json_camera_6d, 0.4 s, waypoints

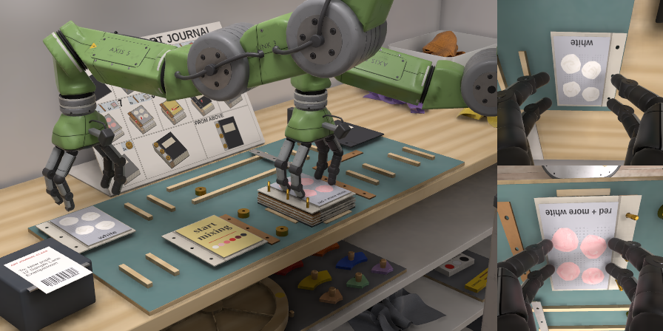R 114 31 1418, 2 92 38, -74 27 -62, 67, tips 19 -41 147, 18 42 147, -18 42 147, -18 -43 147. L -280 46 1320, 2 92 39, -74 27 -61, 75, tips 18 45 147, 18 -45 147, -18 -46 146, -18 45 147. Base. Camera 626, -2 -92 -38
{"right": {"position": [0.114, 0.031, 1.418], "rotation": [0.675, 0.270, -0.686, -0.737, 0.271, -0.619], "gripper": 0.067, "thumb": [0.019, -0.041, 0.147], "index": [0.018, 0.042, 0.147], "middle": [-0.018, 0.042, 0.147], "ring": [-0.018, -0.043, 0.147]}, "left": {"position": [-0.280, 0.046, 1.320], "rotation": [0.671, 0.275, -0.689, -0.742, 0.270, -0.614], "gripper": 0.075, "thumb": [0.018, 0.045, 0.147], "index": [0.018, -0.045, 0.147], "middle": [-0.018, -0.046, 0.146], "ring": [-0.018, 0.045, 0.147]}, "base": [0.000, 0.000, 0.000]}

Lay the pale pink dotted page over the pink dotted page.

{"right": {"position": [0.115, 0.033, 1.419], "rotation": [0.675, 0.270, -0.686, -0.738, 0.271, -0.618], "gripper": 0.052, "thumb": [0.019, -0.026, 0.145], "index": [0.018, 0.017, 0.143], "middle": [-0.018, 0.017, 0.143], "ring": [-0.018, -0.019, 0.143]}, "left": {"position": [-0.280, 0.046, 1.320], "rotation": [0.671, 0.275, -0.689, -0.742, 0.269, -0.615], "gripper": 0.075, "thumb": [0.018, 0.046, 0.147], "index": [0.018, -0.046, 0.147], "middle": [-0.018, -0.046, 0.146], "ring": [-0.018, 0.046, 0.147]}, "base": [0.000, 0.000, 0.000]}
